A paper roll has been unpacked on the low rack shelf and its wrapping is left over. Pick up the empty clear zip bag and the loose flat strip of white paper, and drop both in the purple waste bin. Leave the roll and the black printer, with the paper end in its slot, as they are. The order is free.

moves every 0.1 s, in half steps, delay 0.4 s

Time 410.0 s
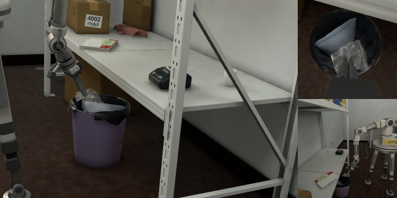C519 R450646680540587530561500420002e427505644

hold
R500500500
hold
hold
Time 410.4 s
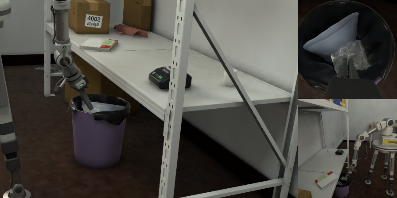C519 R455660683540587530561500420002e421521642

R500500500500500500540
R500500500500500500540
R500500500500500500540
R500500500500500500540
R500500500500500500530
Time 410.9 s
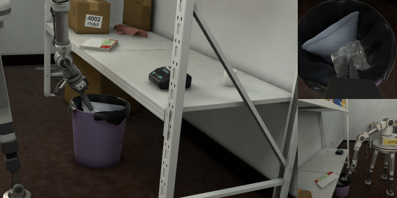C519 R455660683540587530561500420002e421523641

hold
hold
hold
R498490500
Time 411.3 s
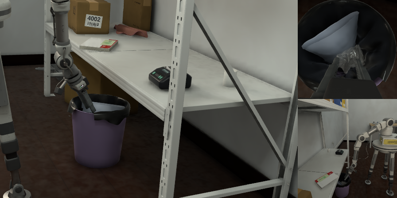C519 R455660683540587530561500420045e421523641

R494472497
R489448494
R481430491
R474420485500500500507
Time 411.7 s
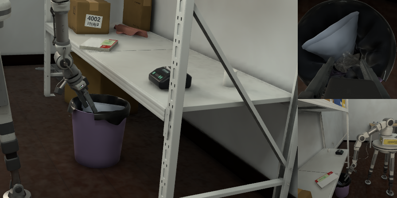C519 R455660683540587530561500420060e421523641

R467420482e525418510
R463422479500500500508e519420507
R459424479e515424505
R461434481500500500505
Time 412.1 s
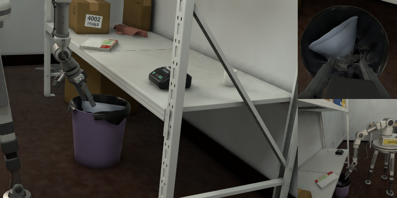C519 R453651682540586530561500420060e425513643

R466446484
R479464490
R491486494
R498498498
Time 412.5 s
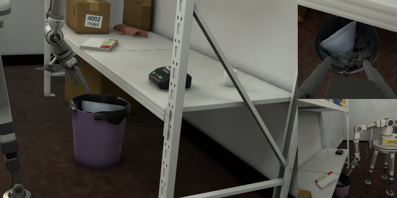C519 R445635678540586531561500421075e429496645

hold
hold
hold
hold
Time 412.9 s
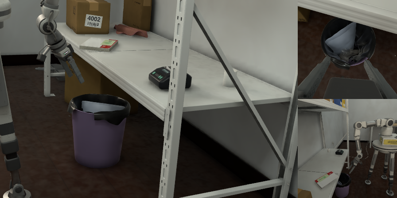C519 R440627676540586531561500421080e429488646

hold
hold
hold
hold
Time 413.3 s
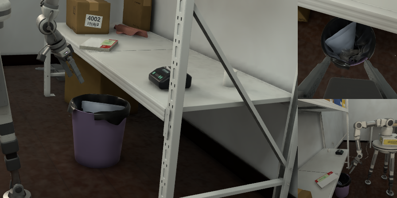C519 R440627676540586531561500421080e429488646

hold
hold
hold
hold
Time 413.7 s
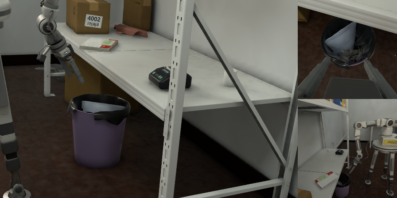C519 R440627676540586531561500421080e429488646

done
